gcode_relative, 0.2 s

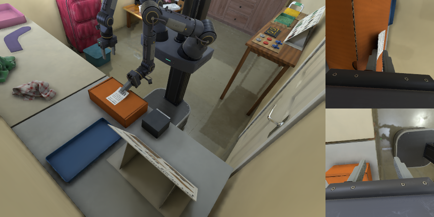R 411 -240 172, 0 0 -100, -100 0 0, 64. L 518 1 101, 94 0 -34, 34 0 94, 12. Base. Camera 1028 587 868, -56 -33 -76, -63 77 13

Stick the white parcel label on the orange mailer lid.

T2 G91 G1 X-6.0 Y-0.3 Z1.1
